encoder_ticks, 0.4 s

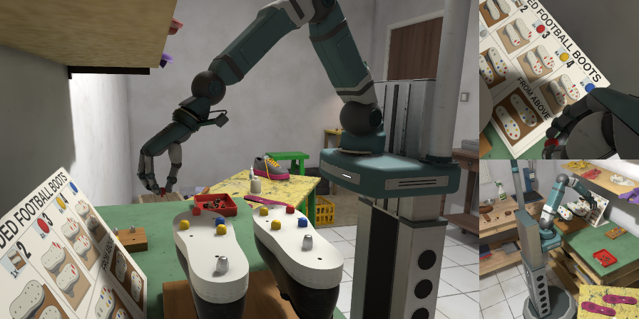R joints -14 27 106 10 0, 625 161 213, 0 0 -100, 97 25 0, 9, tips 15 35 125, 24 58 125, 6 59 126. Torso joints 713. Base. Camera 638 882 409, -24 -95 -19, -97 24 1
1884,2354,3250,2165,2045,9,15,35,125,24,58,125,6,59,126,713,0,0,2048

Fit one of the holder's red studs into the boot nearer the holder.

1786,2325,3225,2222,2049,0,15,44,122,23,54,124,6,54,124,713,0,0,2048
